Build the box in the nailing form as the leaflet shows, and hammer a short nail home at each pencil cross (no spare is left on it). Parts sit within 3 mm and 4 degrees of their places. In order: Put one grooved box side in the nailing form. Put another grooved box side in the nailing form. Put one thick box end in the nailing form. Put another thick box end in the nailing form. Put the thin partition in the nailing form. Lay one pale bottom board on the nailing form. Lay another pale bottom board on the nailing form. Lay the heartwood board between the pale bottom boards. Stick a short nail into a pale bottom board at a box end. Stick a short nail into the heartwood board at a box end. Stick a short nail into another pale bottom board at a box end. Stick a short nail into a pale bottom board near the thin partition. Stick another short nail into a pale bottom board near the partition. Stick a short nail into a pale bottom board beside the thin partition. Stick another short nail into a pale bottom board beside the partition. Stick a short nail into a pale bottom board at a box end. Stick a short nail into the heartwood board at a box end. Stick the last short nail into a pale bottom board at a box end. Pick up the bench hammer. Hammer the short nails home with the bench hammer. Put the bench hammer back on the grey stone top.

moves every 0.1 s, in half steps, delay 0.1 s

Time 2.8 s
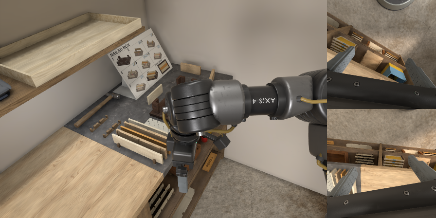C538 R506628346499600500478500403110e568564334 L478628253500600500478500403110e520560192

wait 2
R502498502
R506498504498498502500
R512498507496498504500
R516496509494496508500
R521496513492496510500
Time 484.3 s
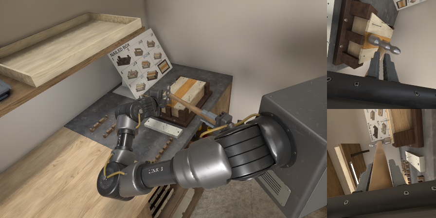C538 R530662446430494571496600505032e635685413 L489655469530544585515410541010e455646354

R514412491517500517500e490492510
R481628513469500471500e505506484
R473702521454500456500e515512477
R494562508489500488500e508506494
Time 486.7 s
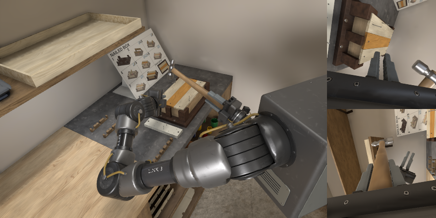C538 R535637444432472568481596520032e632683417 L489655469531544585515410541010e455646354

R455764528443502444500e514518461
R473686517460502462500e509514474
R506464496508502510500e496496506
R527348483529500527500e489490521
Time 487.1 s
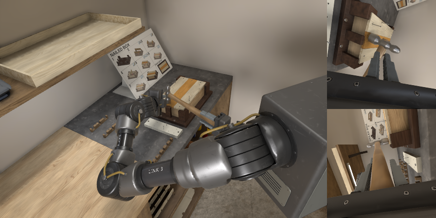C538 R529665446430496571497600503033e634685412 L489655469530544585515410541010e455646353

R527338483529500529500e483486523
R498514500494500494500e498502498
R471698521454500456500e511512475
R481658519467500467500e513512481
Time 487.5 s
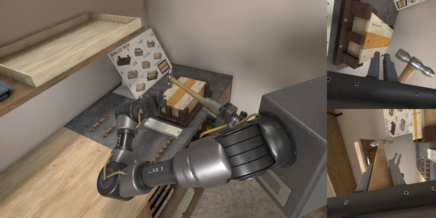C538 R531654445430488571492599508032e632684415 L489655469530544585515410541010e455646354

R508466500508500510500e502498506
R527348483527500525500e487490519
R527338481529502529500e481486521
R498520500492500492500e498500496
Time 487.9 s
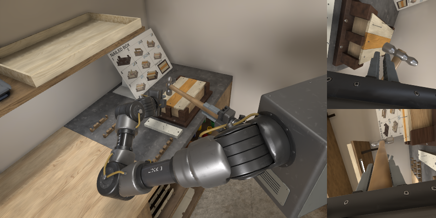C538 R532649445431482570488598513032e634684414 L489655469531544585515410541010e455646354

R471696521454500456500e511512477
R481656519466500465500e513512481
R508464500510500510500e500498506
R525350487529500527500e487488521
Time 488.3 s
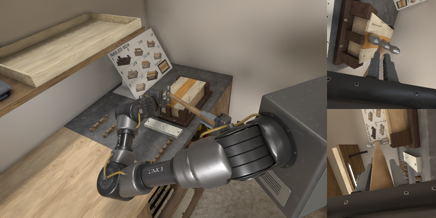C538 R530665446430495571497600504033e634685413 L489655469530544585515410541010e455646354

R525340483529500531500e481486523
R496520500492500494500e498500496
R471698521454500456500e511512477
R481658519464500466500e513510479
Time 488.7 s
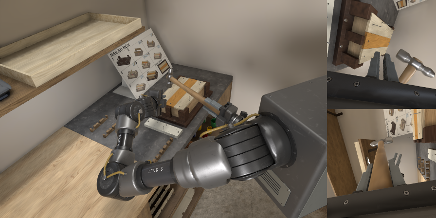C538 R531654445430488571492599508032e632683416 L489655469530544585515410541010e455646354

R508466498510500510500e502498506
R525350485527500527500e489490519
R525340483529500529500e481486523
R498516502494500494500e498500498
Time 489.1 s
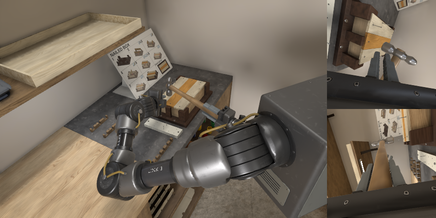C538 R532649445431483570488599512032e634684415 L489655469531544585515410541010e455646354

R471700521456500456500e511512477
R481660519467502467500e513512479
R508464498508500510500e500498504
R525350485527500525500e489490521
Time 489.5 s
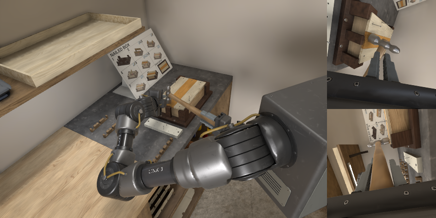C538 R530665446430495571497600504033e634685413 L489655469530544585515410541010e455646354

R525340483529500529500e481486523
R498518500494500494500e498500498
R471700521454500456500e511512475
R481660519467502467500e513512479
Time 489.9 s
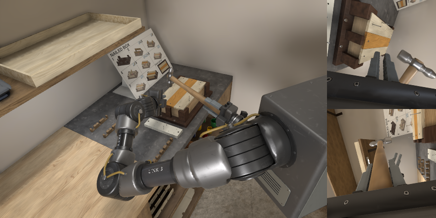C538 R531653445430488571492599509032e632683416 L489655469530544585515410541010e455646354

R506464498508500510500e500498506
R527348483529500527500e491490520
R531314479536500534500e481482527
R521366483529500527500e485484523
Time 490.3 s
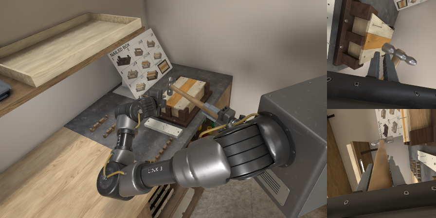C538 R532649445431483570488598513032e633684415 L489655469531544585515410541010e455646354

R510440492515500513500e493492512
R502488498
hold
hold
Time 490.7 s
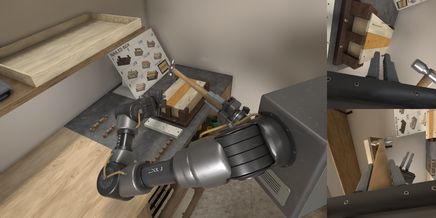C538 R534638444433473569481596520032e631682417 L489655469531544585515410541010e455646353

R500494496506498506500
R494520496500498500500
R473646515471498471500e517514481
R459756530444500446500e521518471
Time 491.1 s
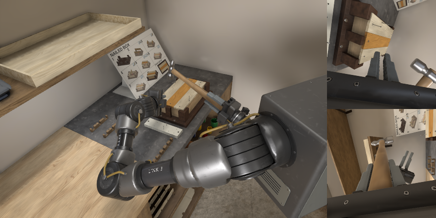C538 R533641443432475569483597518032e631682418 L489655469530544585515410541010e455646354

R481662519467500467500
R510462496513500511500
R529346481529500527500e489492517
R527336483529500529500e479486523
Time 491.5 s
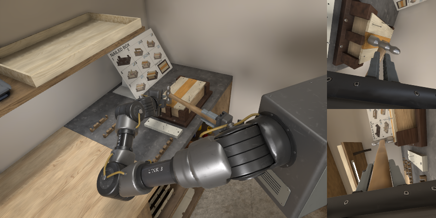C538 R531659445429491570494600507032e635684415 L489655469530544585515410541010e455646353

R498514502494500494500e496498500
R471694523454500456500e511510479
R481654519467502467500e513510481
R510464498508502510500e500498504
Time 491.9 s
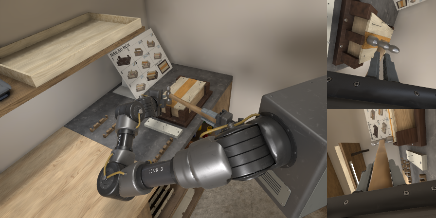C538 R529666446429501570500600499036e634684415 L489655469530544585515410541010e455646354

R527348481529500529500e489490519
R525340481531500531500e483488523
R496516502494500494500
R473698523454500456500e513512479
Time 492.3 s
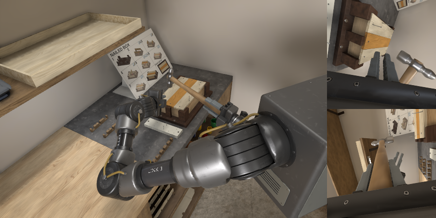C538 R533644444431477569484597517032e633683417 L489655469531544585515410541010e455646354

R481654519465500468500
R508464498510500510500
R527348483529500525500e489490519
R525338481531500529500e481486523
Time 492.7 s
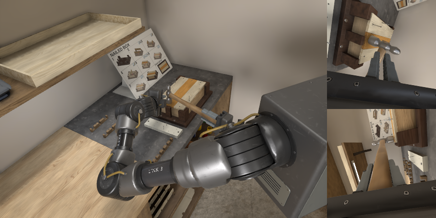C538 R531659445429490570494600507032e635684415 L489655469530544585515410541010e455646353

R496518502492500494500e498498500
R471698523454500458500e513512479
R483654519467500467500e513510483
R510462498511500512500e502498506
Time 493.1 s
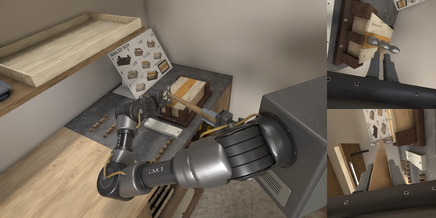C538 R529666446429499571499600500036e634684415 L489655469530544585515410541010e455646353

R527348483529500527500e487490519
R525336481531500529500e479486521
R496514500494500494500e496500498
R471696523454500458500e513510479
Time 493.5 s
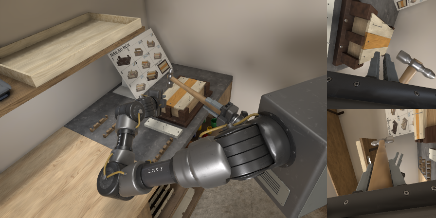C538 R533644444431477569485597517032e633683418 L489655469531544585515410541010e455646354

R481658519465500468500e515510481
R510462500510500510500e502498506
R527348483529500525500e487490519
R527334481531502531500e482494507
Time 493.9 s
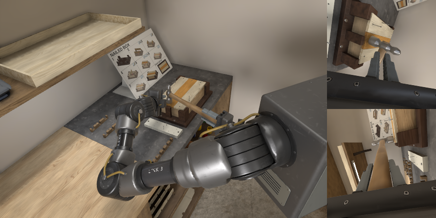C538 R531659446429490570494600507032e635684416 L489655469530544585515410541010e455646353

R502484496500500502500e501510476
R475666519462500464500e516520459
R473706525454500456500e519516469
R496546508492500492500e508502496
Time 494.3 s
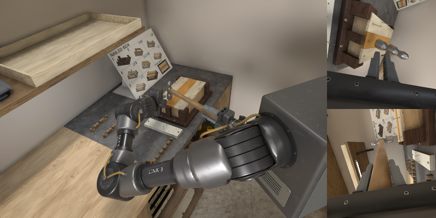C538 R530663446429499571500600501033e634685413 L489655469530544585515410541010e455646354

R522406489519500515500e496496510
R529322479533500533500e483488523
R527324479536500534500e477484525
R517398485523500523500e487488517
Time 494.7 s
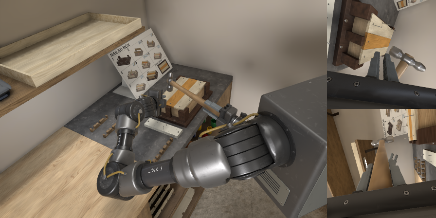C538 R533645445431478569485598516032e635685414 L489655469531544585515410541010e455646354

R506464494
hold
hold
R500496494
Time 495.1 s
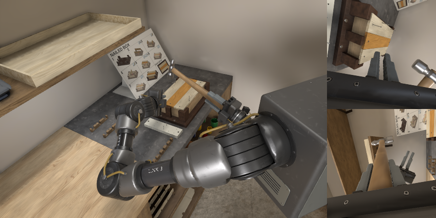C538 R534638443432472568481596520032e633683416 L489655469531544585515410541010e455646354

R494522494500502498500
R475648513471500469500e513514475
R463756530444500446500e521516471
R483664521464500466500
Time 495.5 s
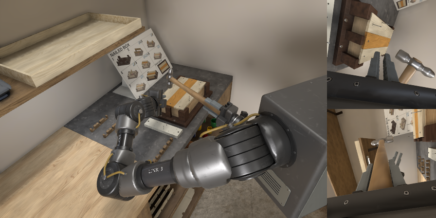C538 R531654444430490570493599508032e632684413 L489655469530544585515410541010e455646354

R510460498513500511500
R525348483531500527500e487490519
R523340481531500531500e481488523
R496518502494500494500e496500500
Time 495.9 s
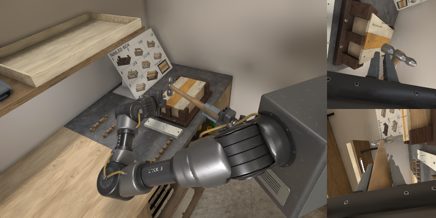C538 R532650444430483570488598513032e635685413 L489655469531544585515410541010e455646354

R473696523454500458500e511510479
R483656521465500468500e513510483
R510460498510500510500e500498506
R525348483529500525500e487490519
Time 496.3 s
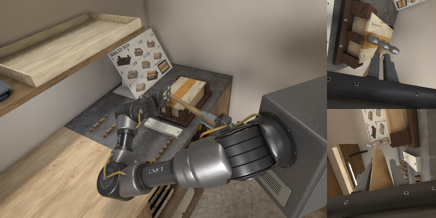C538 R530665446429495571497600504033e635685412 L489655469530544585515410541010e455646354

R523338481529500529500e479486519
R496518502492500494500e498498496
R473698523454500456500e511510479
R483658521467502467500e513510483
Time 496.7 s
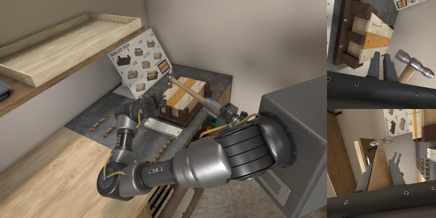C538 R531654445430488570492599508032e633684414 L489655469530544585515410541010e455646354

R508464498510500510500e500498506
R525348483527500525500e487490517
R523336481529500529500e481488521
R498516502494500494500e498500498
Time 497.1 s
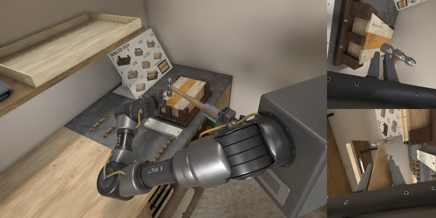C538 R532650444430483570489599513032e635685414 L489655469531544585515410541010e455646354

R473698523454500458500e513512479
R483658521465500468500e515510483
R508466498508500510500e500498504
R525350483529500525500e487490519
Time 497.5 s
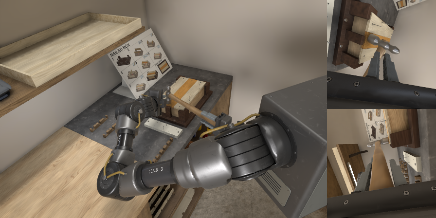C538 R530665446429495570497600503033e635685413 L489655469530544585515410541010e455646354

R523340481531502529500e479488519
R496518502494500494500e498500498
R473698523454500458500e513510479
R483658521464500466500e515510483
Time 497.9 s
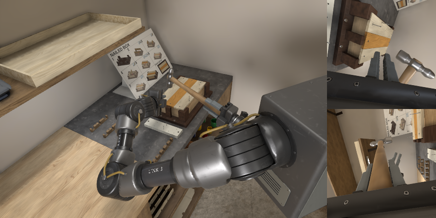C538 R532653445430487570491599509032e633684415 L489655469530544585515410541010e455646354

R510466498508500508500e502498504
R525348483529500525500e487490519
R523340479531500529500e479488521
R496518500494500494500e498500498
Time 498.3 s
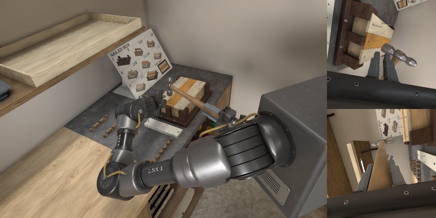C538 R533649445430482570488598513032e635684414 L489655469531544585515410541010e455646354

R473698523454500458500e513512479
R483656521465500468500e515510483
R510466500508500510500e502498506
R527350483529500525500e487490517
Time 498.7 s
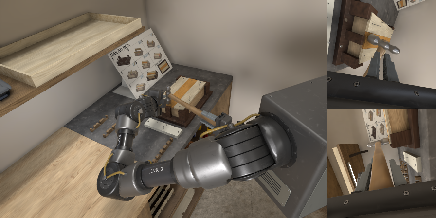C538 R530665446429495570497600504033e635685413 L489655469530544585515410541010e455646354

R527314477536502534500e475484523
R519366479529500527500
R510438492515500513500
R502490500
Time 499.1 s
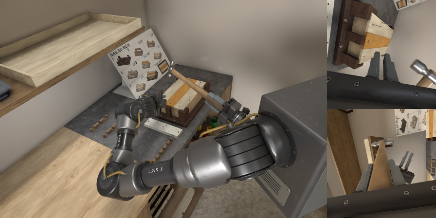C538 R535638443432471568481596521032e632683417 L489655469531544585515410541010e455646354

hold
hold
R475644515469502471500
R457758528442504447500e510520458
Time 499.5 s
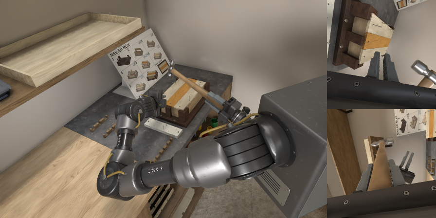C538 R534638443432473568482596520032e632683417 L489655469531544585515410541010e455646354

R475680517460504464500e505514470
R506456496509502512500e494496506
R525348483527500527500e487490519
R525336483529500531500e481486523
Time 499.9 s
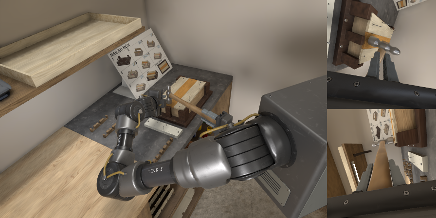C538 R530663446431493572496600505032e634685412 L489655469530544585515410541010e455646354

R496518500494500494500e498500498
R471696521454500456500e513512477
R481658517464500466500e515512479
R508468498508500508500e502500506
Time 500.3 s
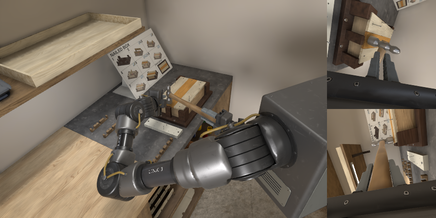C538 R529665446431501572500600499036e632685412 L489655469530544585515410541010e455646354

R527348483529500527500e489490521
R525340483531500531500e481486523
R496518500494500494500e500500496
R471698521454500456500e513512475
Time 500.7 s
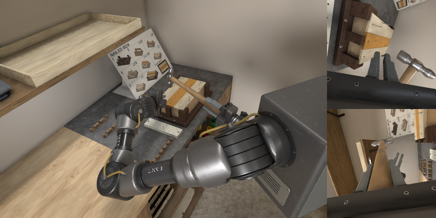C538 R533644444433477570484597516032e632683415 L489655469531544585515410541010e455646354

R481658517464500466500e513512479
R510462498510500510500e502498506
R527348485529500525500e487490521
R525338483529500529500e481486523
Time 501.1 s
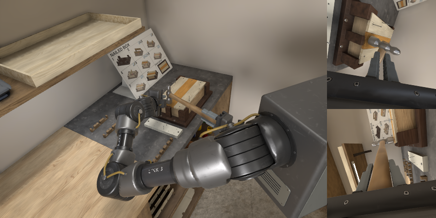C538 R531659445431491572494600507032e634685413 L489655469530544585515410541010e455646353

R496518500492500494500e496500496
R471696521454500458500e511512475
R481656517467500467500e513512481
R508466498510500510500e502498506
